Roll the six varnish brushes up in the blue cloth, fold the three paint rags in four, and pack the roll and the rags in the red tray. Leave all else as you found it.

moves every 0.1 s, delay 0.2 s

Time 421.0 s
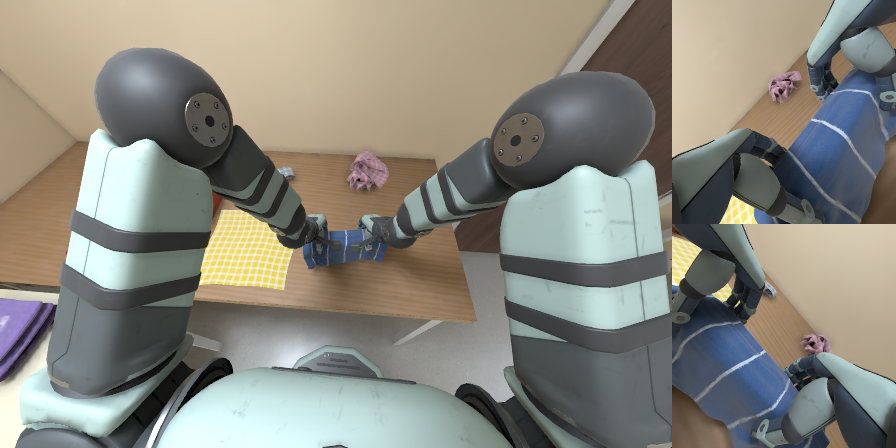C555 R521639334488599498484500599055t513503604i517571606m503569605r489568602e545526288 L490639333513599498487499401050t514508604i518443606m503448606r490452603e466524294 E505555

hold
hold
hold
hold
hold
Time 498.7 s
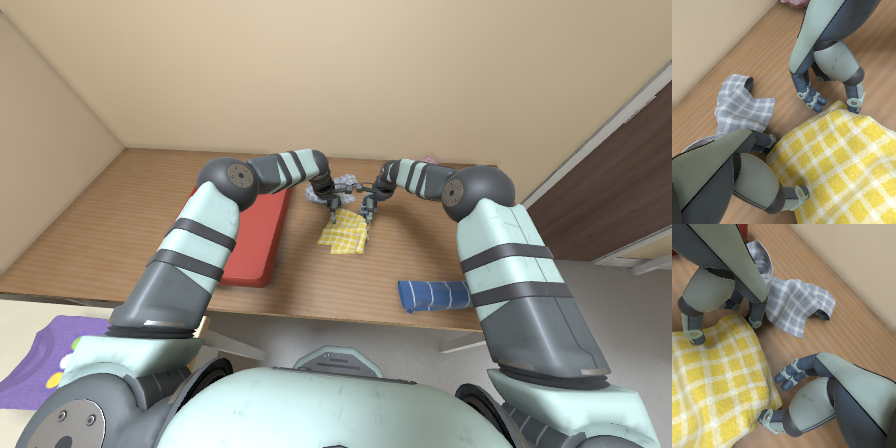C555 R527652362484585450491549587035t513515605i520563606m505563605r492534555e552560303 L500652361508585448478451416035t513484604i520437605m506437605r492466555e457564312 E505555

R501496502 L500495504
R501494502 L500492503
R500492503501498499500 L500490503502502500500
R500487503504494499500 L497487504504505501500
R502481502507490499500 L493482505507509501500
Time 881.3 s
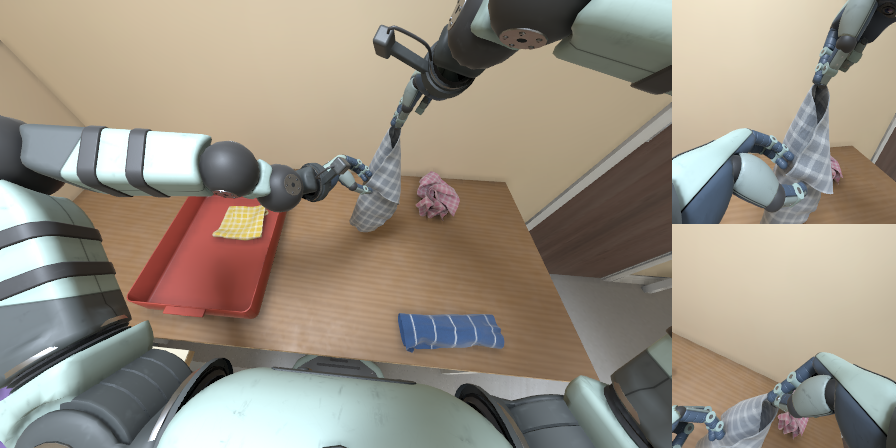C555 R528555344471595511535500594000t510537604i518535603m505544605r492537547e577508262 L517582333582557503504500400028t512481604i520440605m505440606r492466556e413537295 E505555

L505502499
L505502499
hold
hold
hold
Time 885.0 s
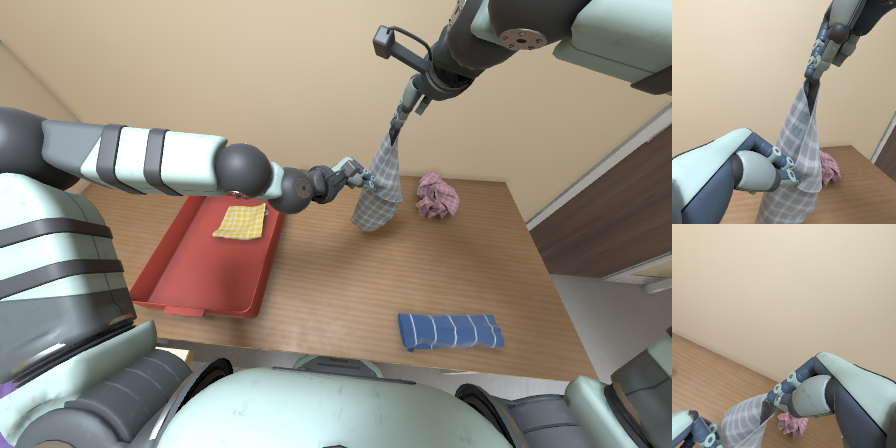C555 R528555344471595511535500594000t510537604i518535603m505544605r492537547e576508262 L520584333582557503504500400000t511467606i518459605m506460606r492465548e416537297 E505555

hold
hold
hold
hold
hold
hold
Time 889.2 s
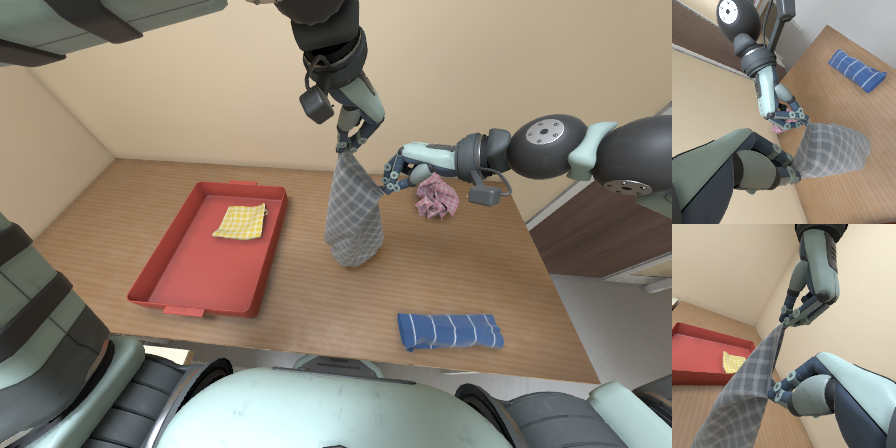C555 R525571318457590498439473575000t511541603i519538604m506546606r492537547e613535254 L503553323467593516409474468000t513465606i520453607m506461606r492464547e440504269 E505555

hold
hold
hold
hold
hold
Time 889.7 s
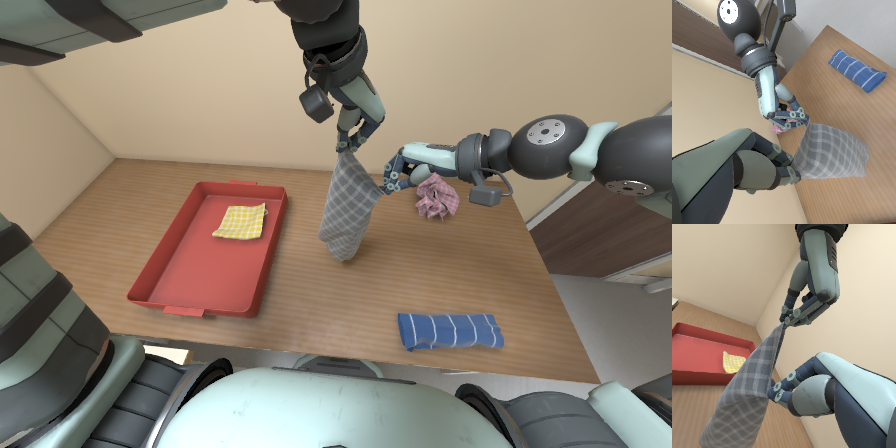C555 R525571318457590498439473575000t511541603i519538604m506546606r492537547e613535254 L503553323467593516409474468000t513465606i520453607m506461606r492464547e440504269 E505555

hold
hold
hold
hold
hold
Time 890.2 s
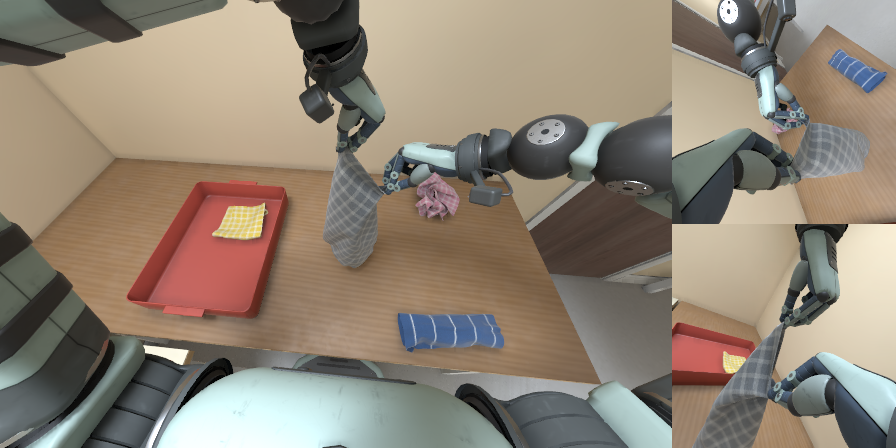C555 R525571318457590498439473575000t511541603i519538604m506546606r492537547e614535254 L503553323467593516409474468000t513465606i520453607m506461606r492464547e440504269 E505555

hold
hold
hold
hold
hold
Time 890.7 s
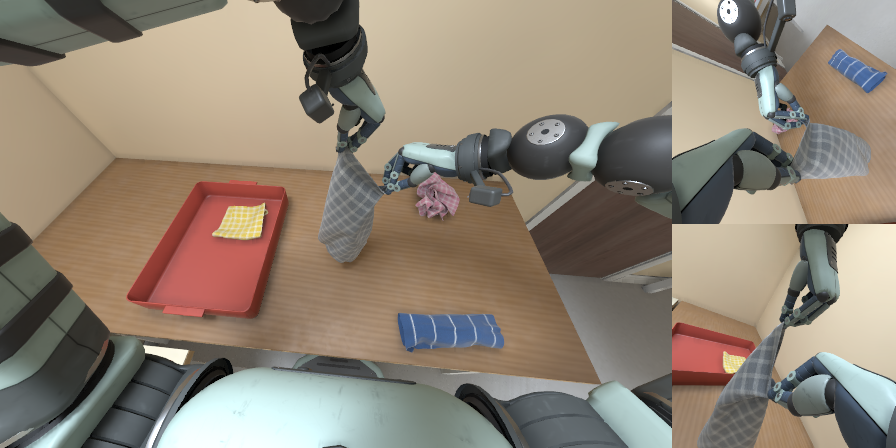C555 R525571318457590498439473575000t511541603i519538604m506546606r492537547e614535254 L504553323467593516409474468000t513465606i520453607m506461606r492464547e440504269 E505555

hold
hold
hold
hold
hold
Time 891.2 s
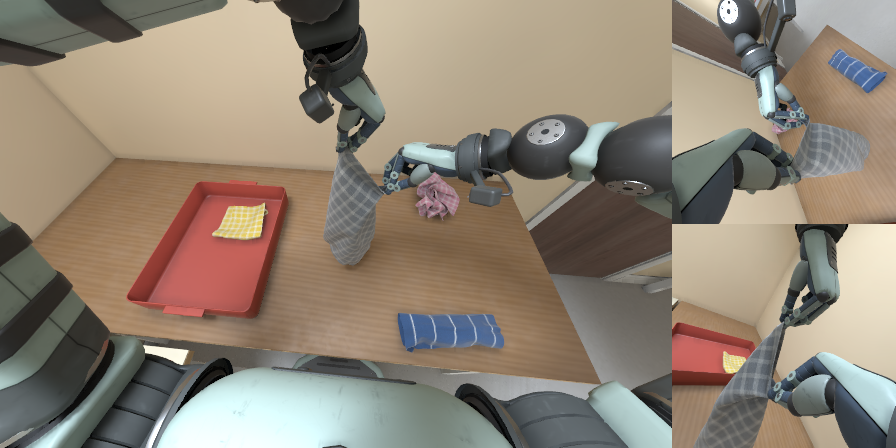C555 R525571318457590498439473575000t511541603i519538604m506546606r492537547e614535254 L504553323467593516409474468000t513465606i520453607m506461606r492464547e440504269 E505555

hold
hold
hold
hold
hold
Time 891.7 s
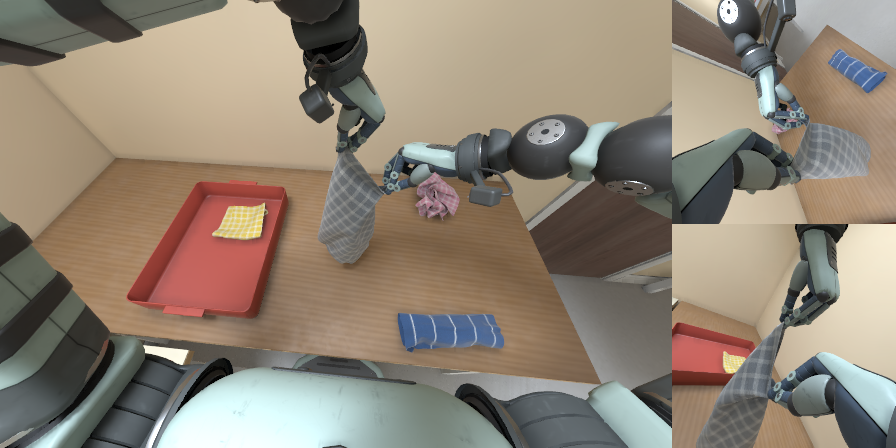C555 R525571318457590498439473575000t511541603i519538604m506546606r492537547e614535254 L504553323467593516409474468000t513465606i520453607m506461606r492464547e440504269 E505555

hold
hold
hold
hold
hold
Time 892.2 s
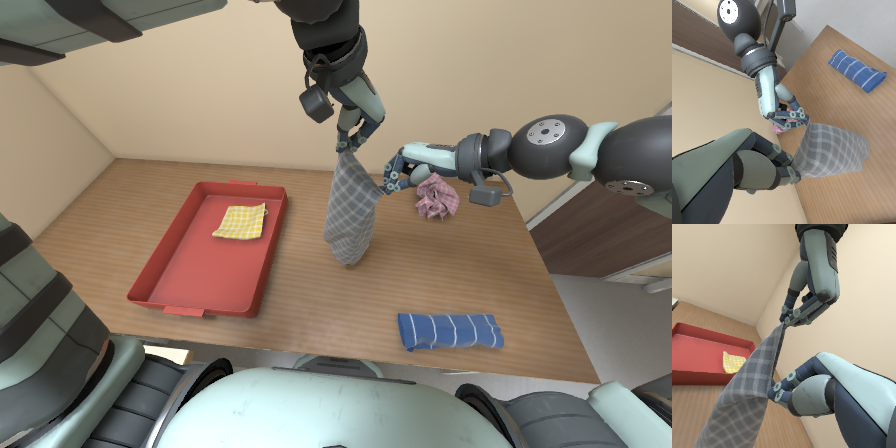C555 R525571318457590498439473575000t511541603i519538604m506546606r492537547e614535254 L504553323467593516409474468000t513465606i520453607m506461606r492464547e440504269 E505555

hold
hold
hold
hold
hold
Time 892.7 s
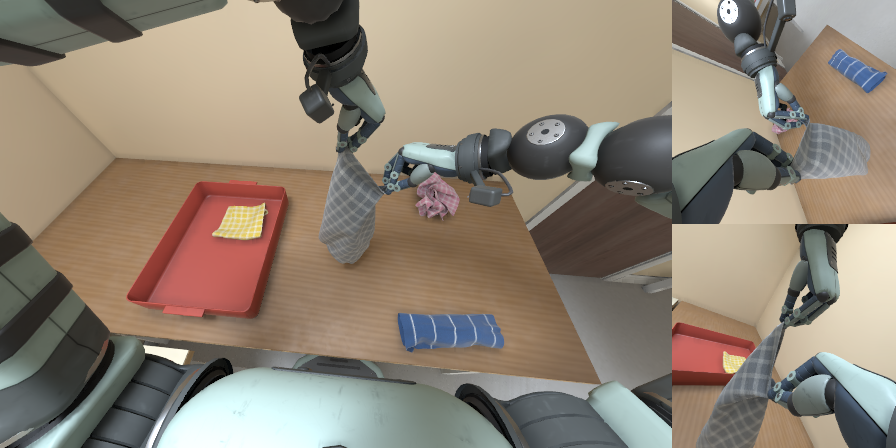C555 R525571318457590498439473575000t511541603i519538604m506546606r492537547e614535254 L504553323467593516409474468000t513465606i520453607m506461606r492464547e440504269 E505555

hold
hold
hold
hold
hold
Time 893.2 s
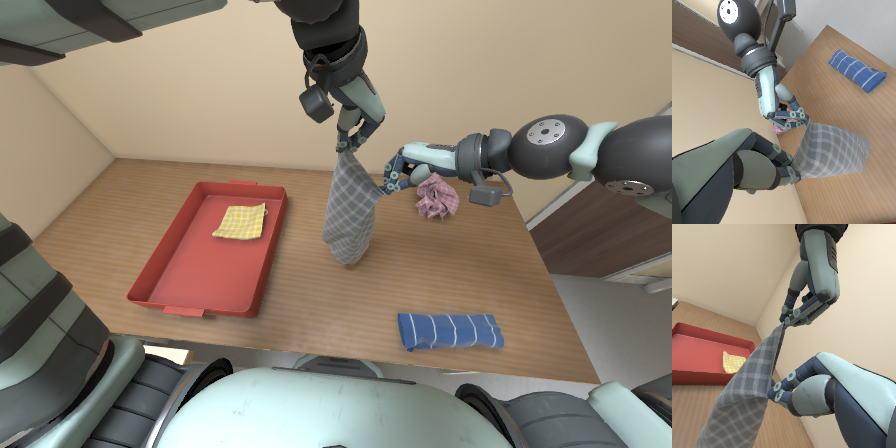C555 R525571318457590498439473575000t511541603i519538604m506546606r492537547e614535254 L504553323467593516409474468000t513465606i520453607m506461606r492464547e440504269 E505555

hold
hold
hold
hold
hold
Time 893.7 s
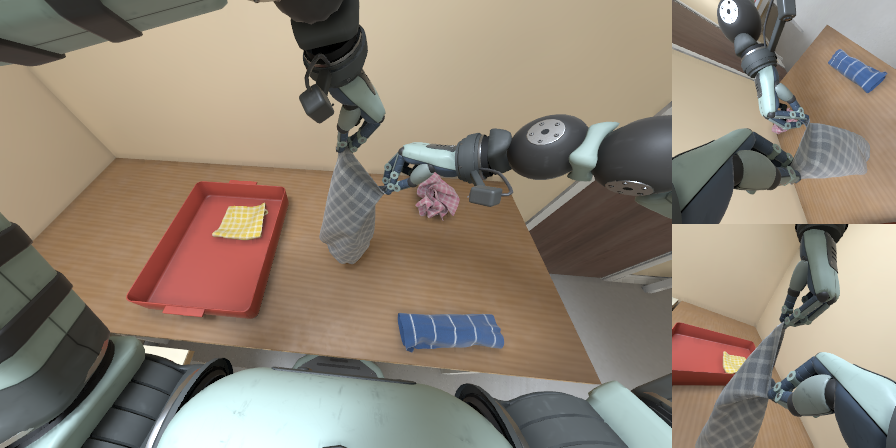C555 R525571318457590498439473575000t511541603i519538604m506546606r492537547e614535254 L504553323467593516409474468000t513465606i520453607m506461606r492464547e440504269 E505555

hold
hold
hold
hold
hold
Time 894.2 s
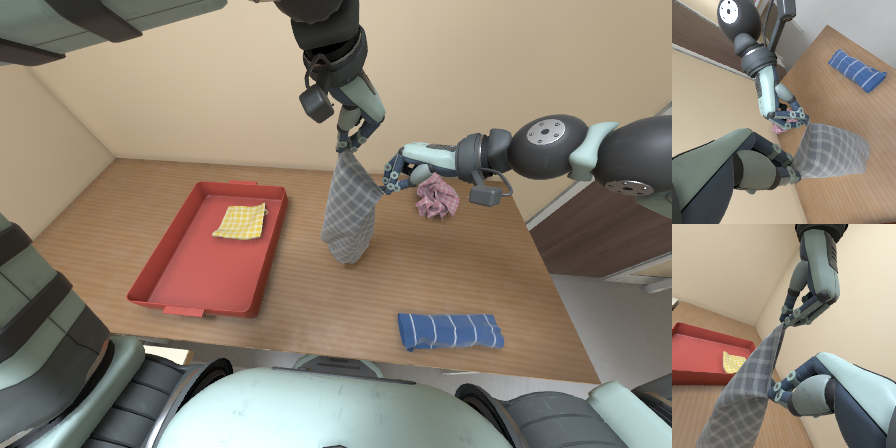C555 R525571318457590498439473575000t511541603i519538604m506546606r492537547e614535254 L504553323467593516409474468000t513465606i520453607m506461606r492464547e440504269 E505555

hold
R498502499
R496501500t503508496i499496498m499493495r500499501
R496501500t502492500i502510501m500505498r500498504
R496500499t501478502i502522502m501515499r500499506
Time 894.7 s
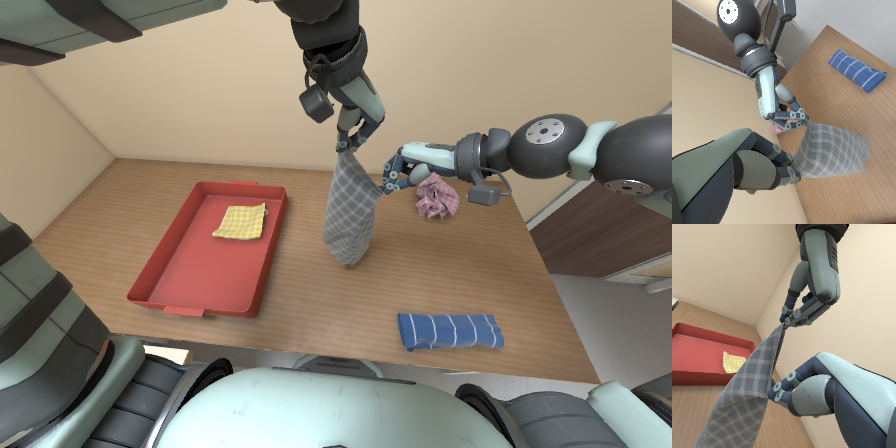C555 R524571318457590498439473575000t511541603i518538604m506546606r492537547e613535254 L503553323467593516409474468000t513465606i520454607m506461606r492464547e440504269 E505555

R497500499t501473502m499516499r500499505
R499499500500499499500t500474502i500519500m498514500r500499504
R502498501500498498500t500489500i499508499m499505500r500499503
R507499501499496498500t500498500
R518499501499493497500
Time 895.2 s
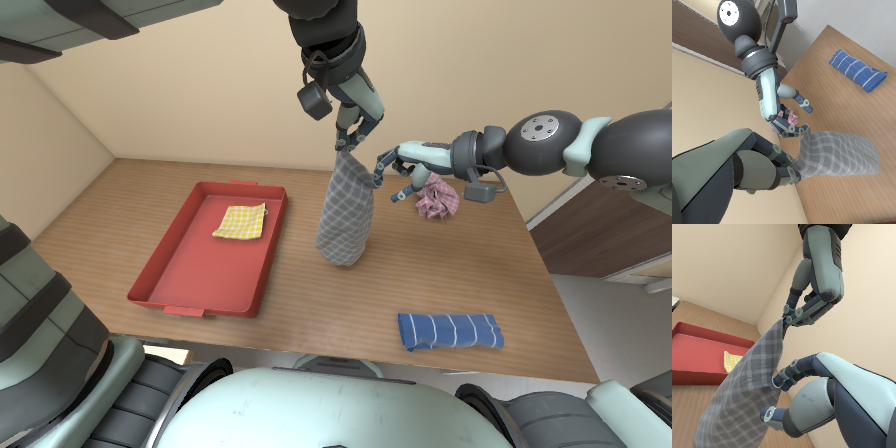C555 R524571319458591497438474574035t513516604i520562606m505563605r492534554e612534255 L503552324468593516409474468000t513465606i520456606m506461606r492464547e440503269 E505555

R529499503499491496500i500499500m500499500
R527499505499490496500
R519500506499489496500
R508502508500486496500
R501504511500484497500
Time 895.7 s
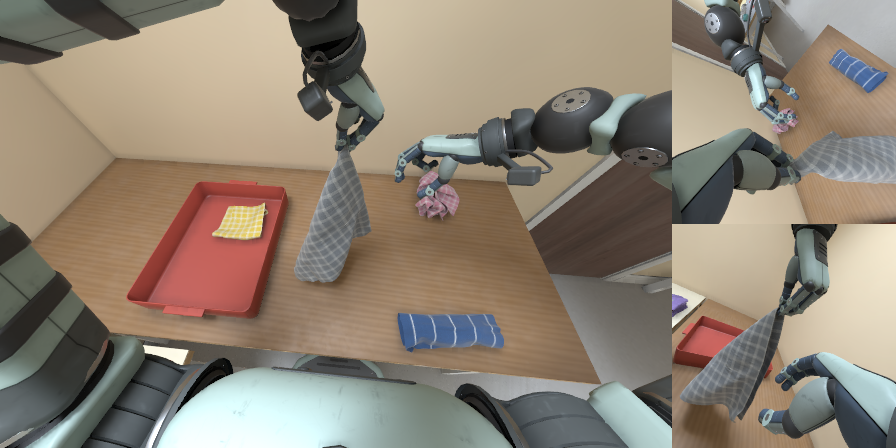C555 R535571321465593489426480564034t513516604i520562605m505563605r492534555e613535254 L503552324468593516409474468000t513465606i520456606m506461606r492464547e439504269 E505555

R498507513500484497500
R499509514500484497500
R499512514500484497500
R499515515501484497500
R498517517501484497500
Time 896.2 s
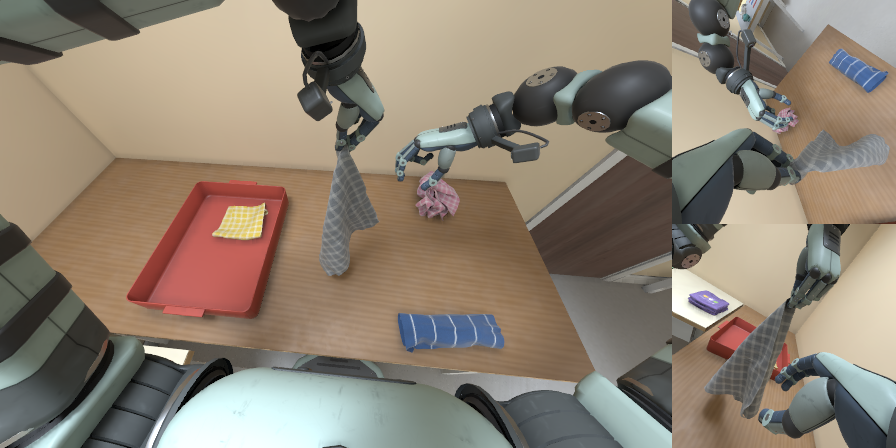C555 R537575327475595480409485539034t513516604i520562605m505563605r492534555e606532264 L503552324468593516409474468000t513465606i520456606m506461606r492464547e440504269 E505555

R498518519500484497500
R498521521500484497500
R497523522500484497500
R497525523500484497500
R497524522500486497500
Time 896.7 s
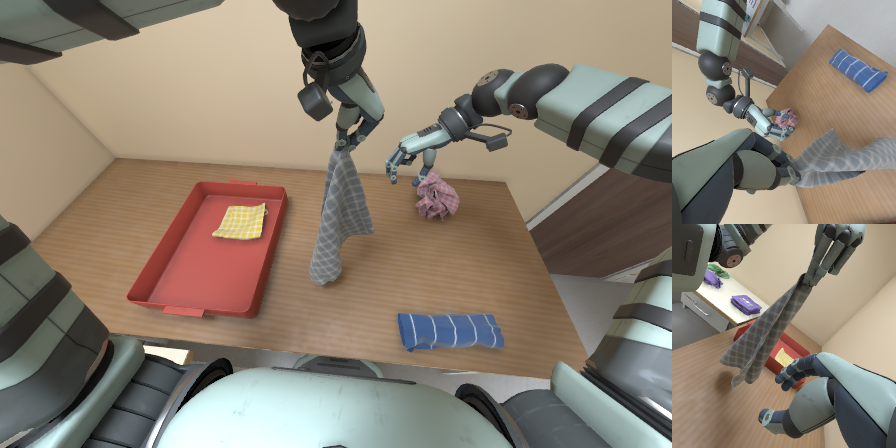C555 R537585338487596474401489509034t513516604i520562605m505563605r492534555e592532280 L503552324468593516409474468000t513465606i520456606m506461606r492464547e440503269 E505555

R497515513501491498500
hold
hold
hold
hold
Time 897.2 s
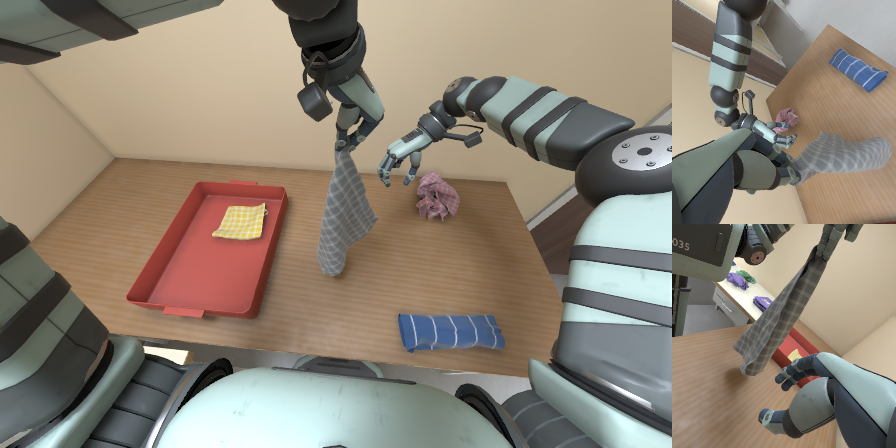C555 R537594345495596473401493492034t513516604i520562605m505563605r492534555e579538291 L503552323468593516409474468000t513465606i520456606m506461606r492464547e440503268 E505555

hold
hold
hold
hold
hold
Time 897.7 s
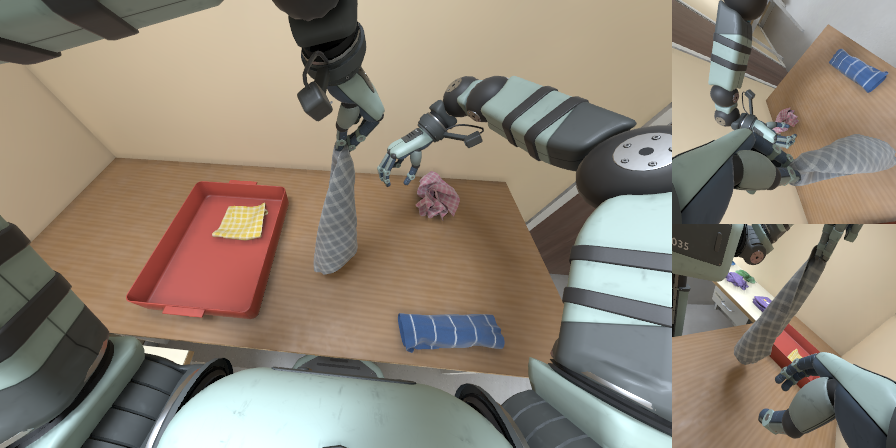C555 R537594345495596473401493492034t513516604i520562605m505563605r492534555e579538291 L503552323468593516409474468000t513465606i520456606m506461606r492464547e440503269 E505555

R499499498
hold
hold
R499499498
hold
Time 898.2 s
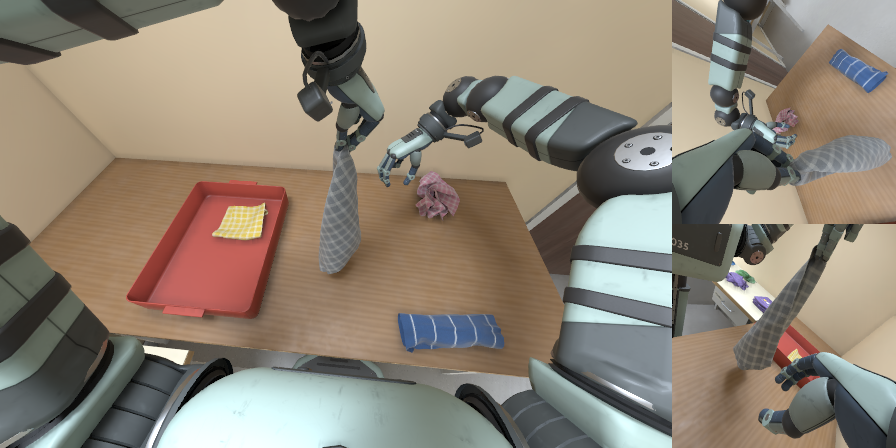C555 R537593345495596473401493492034t513516604i520562605m505563605r492534555e579538291 L503552323468593516409474468000t513465606i520456606m506461606r492464547e440503269 E505555

hold
hold
hold
hold
hold
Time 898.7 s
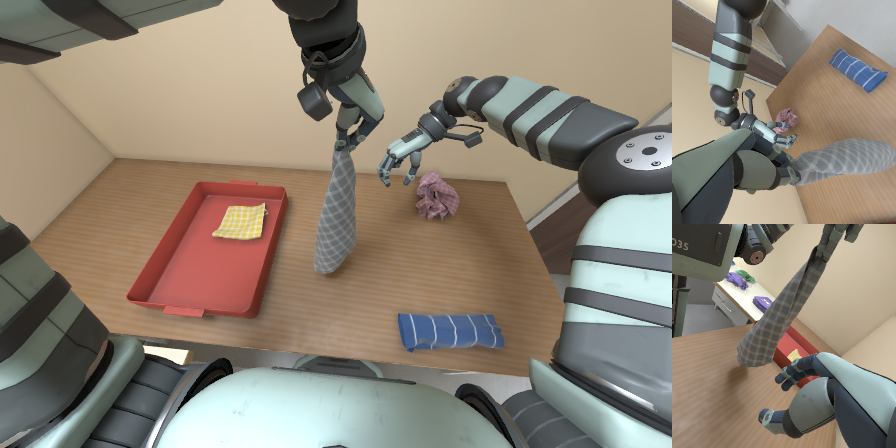C555 R537593345495596473401493492034t513516604i520562605m505563605r492534555e579538291 L503552323468593516409474468000t513465606i520456606m506461606r492464547e440503269 E505555

hold
hold
hold
hold
hold
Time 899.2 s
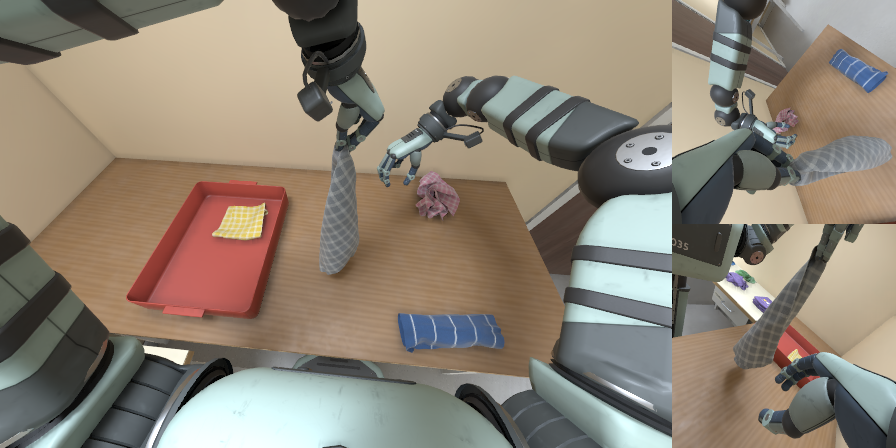C555 R537593345495596473401493492034t513516604i520562605m505563605r492534555e579538291 L503552323468593516409474468000t513465606i520456606m506461606r492464547e440503269 E505555

hold
hold
hold
hold
hold
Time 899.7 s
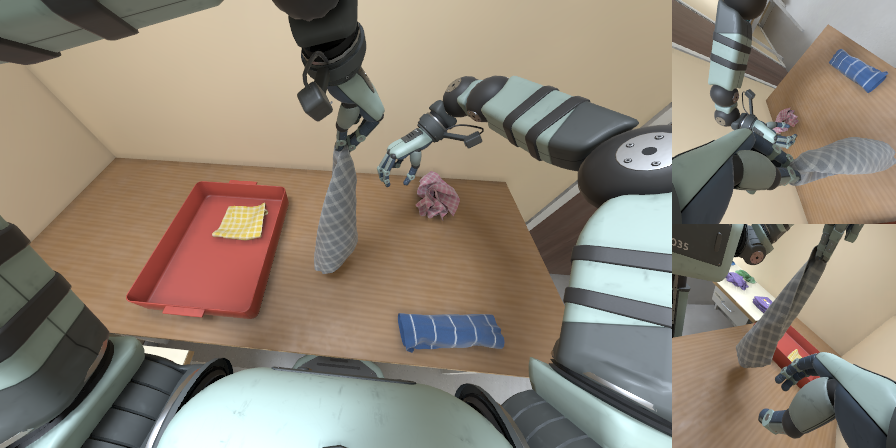C555 R537593345495596473401493492034t513516604i520562605m505563605r492534555e579538291 L503552323468593516409474468000t513465606i520456606m506461606r492464547e440503269 E505555

hold
hold
hold
hold
hold
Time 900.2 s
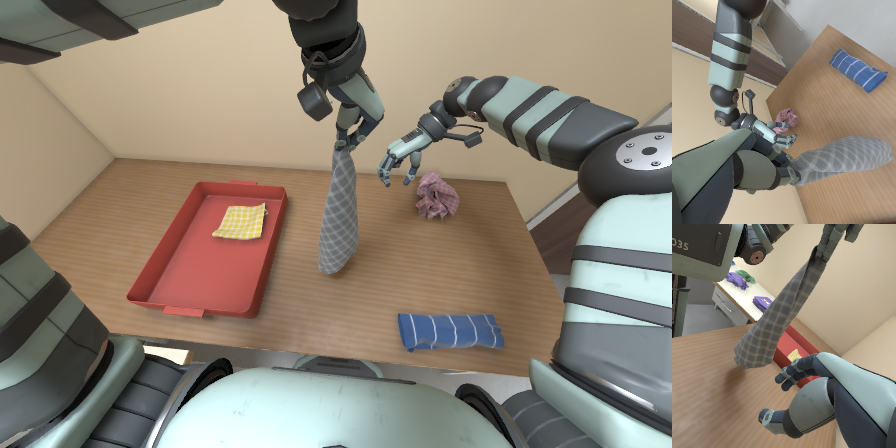C555 R537593345495596473401493492034t513516604i520562605m505563605r492534555e579538291 L503552323468593516409474468000t513465606i520456606m506461606r492464547e440503269 E505555

hold
hold
hold
hold
hold
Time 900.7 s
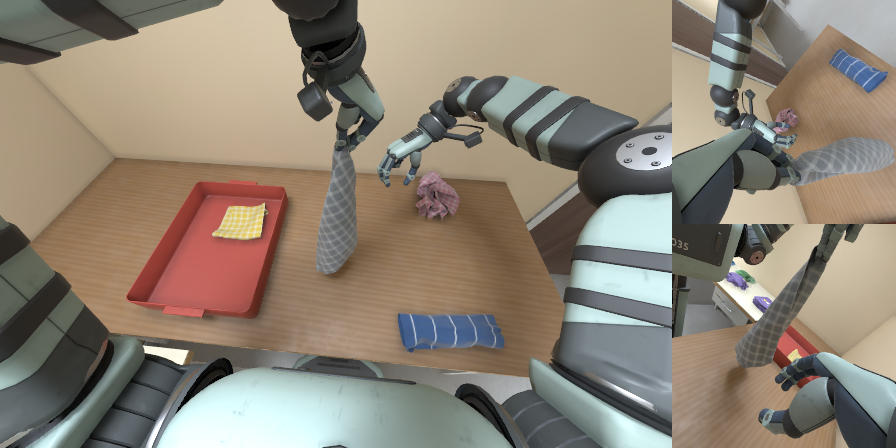C555 R537593345495596473401493492034t513516604i520562605m505563605r492534555e579538291 L503552323468593516409474468000t513465606i520456606m506461606r492464547e440503269 E505555

hold
hold
hold
hold
hold
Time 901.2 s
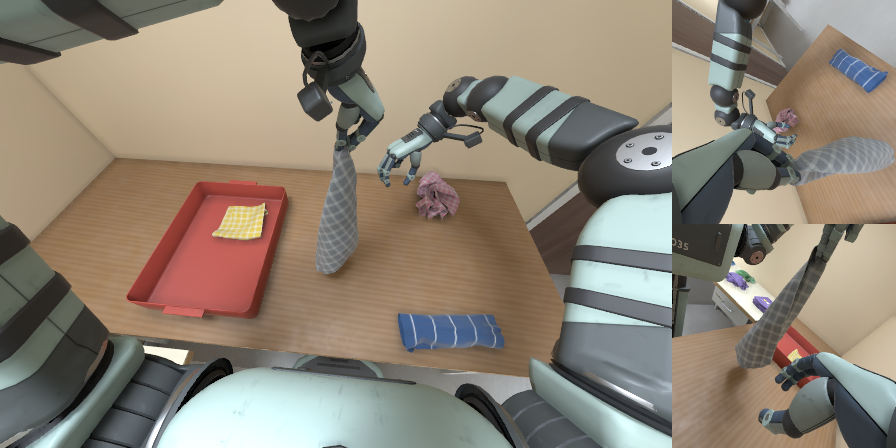C555 R537593345495596473401493492034t513516604i520562605m505563605r492534555e579538291 L503552323468593516409474468000t513465606i520456606m506461606r492464547e440503269 E505555

hold
hold
hold
hold
hold
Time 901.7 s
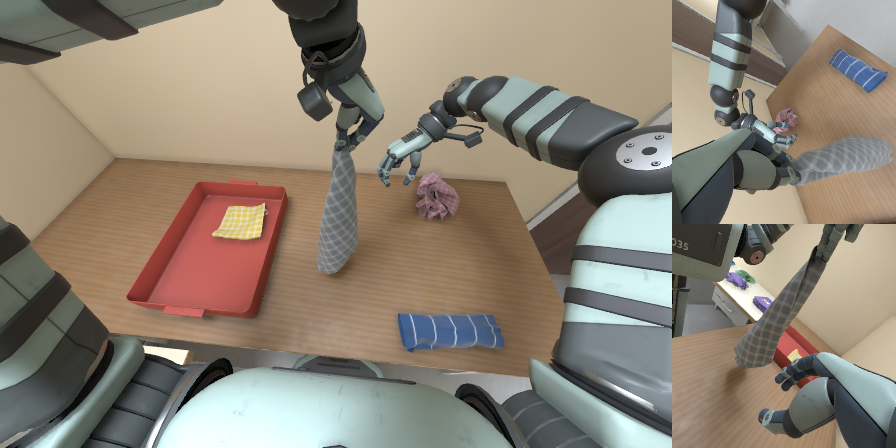C555 R537593345495596473401493492034t513516604i520562605m505563605r492534555e579538291 L503552323468593516409474468000t513465606i520456606m506461606r492464547e440503269 E505555

hold
R496502498499497500500t500502500i500498500m500498500 L504500496
R493505497498494499500t500505500 L509500493
R492506497498493499500t500501500i500499500m500499500 L511500491
R492507496498492499500t500504500i500498500m500498500 L511499491
R492507495497492498500t500499500i500500501m500500501 L510499491
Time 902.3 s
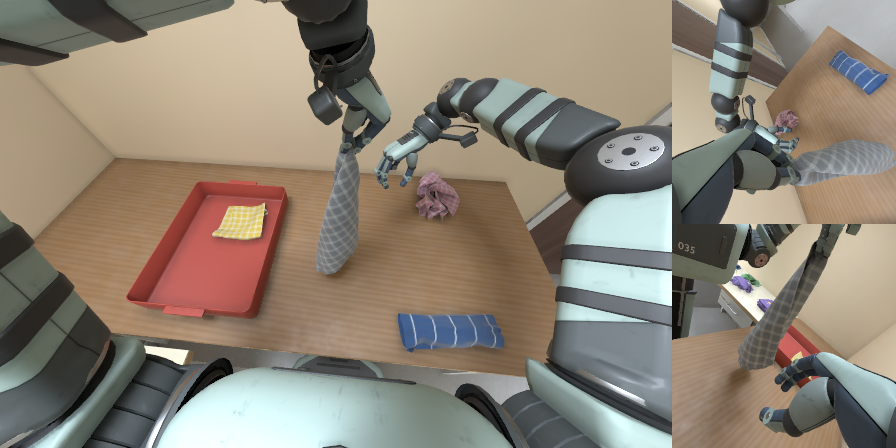C555 R535595345497596471401493486030t513518604i520561605m505561605r492534555e576539292 L506552322468593516409474468000t513465606i520456606m506461606r492464547e441503269 E505555

R491507495497491498500i500500501 L509499491
R489508495497491499500i500501500 L508499492
R489508494498491499500 L506499494
R490508494498493499500m500500499 L504500496
R490507493499495499500 L502500497
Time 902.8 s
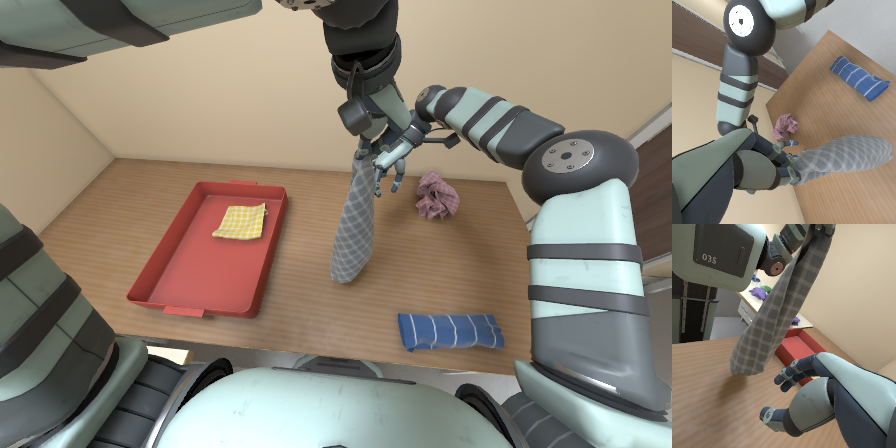C555 R530599343505594466405494471030t513518604i520561606m505561606r492534555e568543297 L511552318468593516409474468000t513465606i520456606m506461606r492464547e444503268 E505555

R489507492499496499500 L502500497
R489507492499496499500 L502499497
R489508492498496499500 L502499497
R489508492498496500500
R490507492499496500500 L501499498
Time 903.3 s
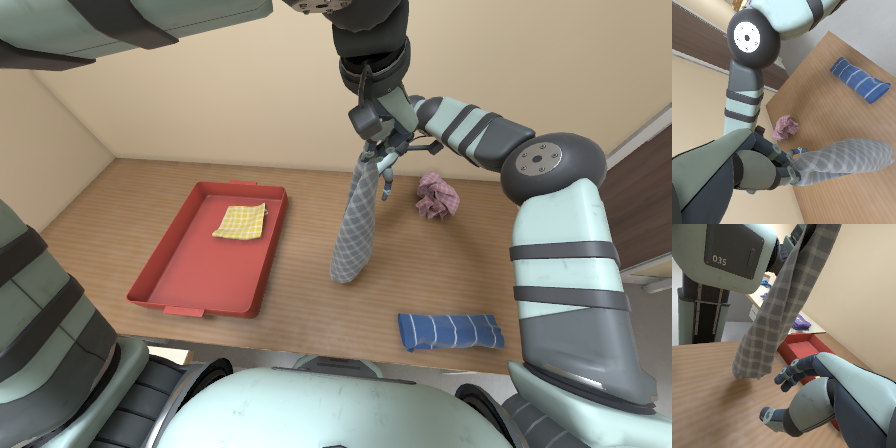C555 R525603340510593464408495462031t513518604i520561605m505561605r492534555e563545298 L513552317468593516409474468000t513465606i520456606m506461606r492464547e446502268 E505555

R490506492499495499500 L501499498
R490506492499496499500 L501499497
R490506491499496500500
R491506491499496500500
R492505492499497500500 L500500499
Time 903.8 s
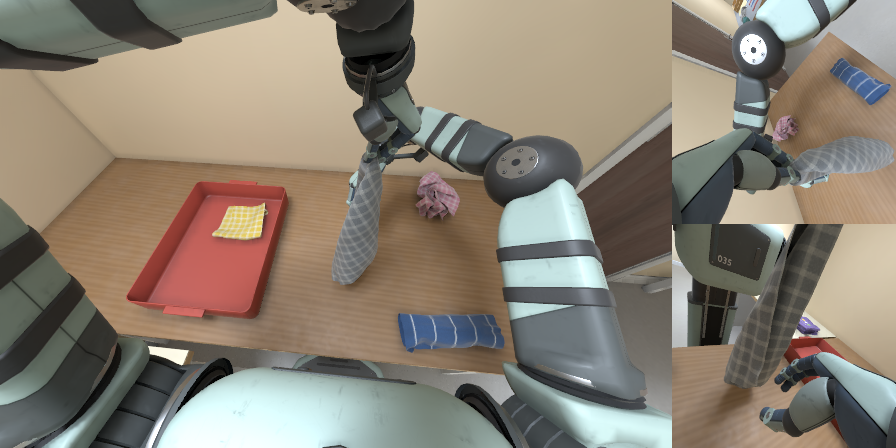C555 R519608336514592463411495455031t513518604i520561605m505561605r492534555e559546299 L514552316468593516409474468000t513465606i520456606m506461606r492464547e446502267 E505555

R493504493500497499500
R493504493500497499500
hold
hold
R500499499
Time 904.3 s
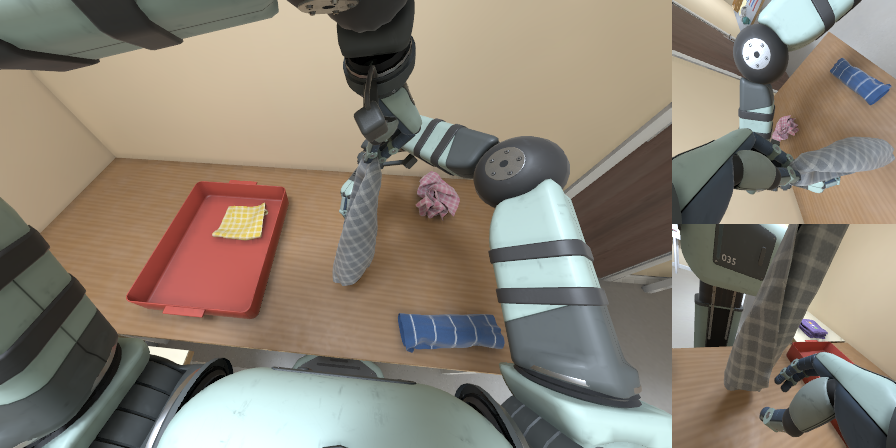C555 R515610332517591463414495449031t513518604i520561605m505561605r492534555e556547300 L514552316468593516409474468000t513465606i520456606m506461606r492464547e446502267 E505555

hold
hold
hold
hold
hold
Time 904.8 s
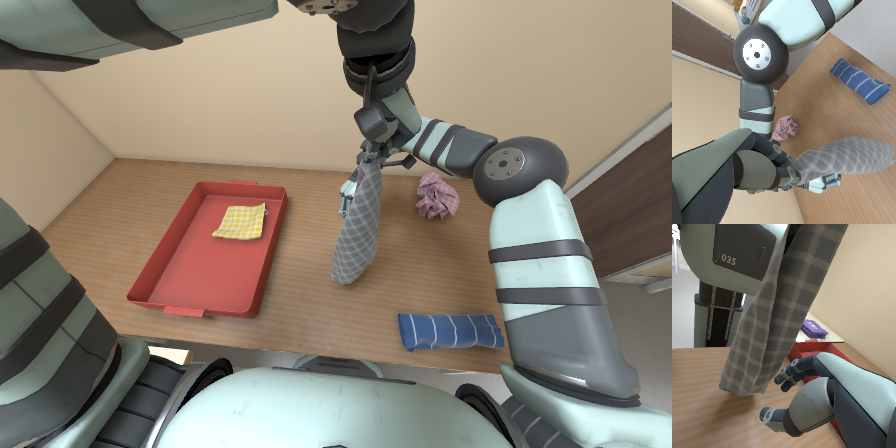C555 R515610332517591463414495449031t513518604i520561605m505561605r492534555e556547300 L514552316468593516409474468000t513465606i520456606m506461606r492464547e446502267 E505555

hold
hold
hold
hold
hold
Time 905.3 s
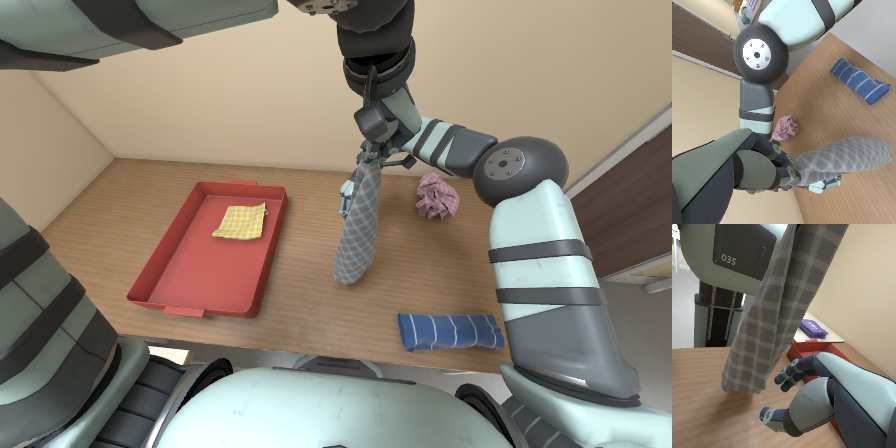C555 R515610332517591463414495449031t513518604i520561605m505561605r492534555e556547300 L514552316468593516409474468000t513465606i520456606m506461606r492464547e446502267 E505555

hold
hold
hold
hold
hold
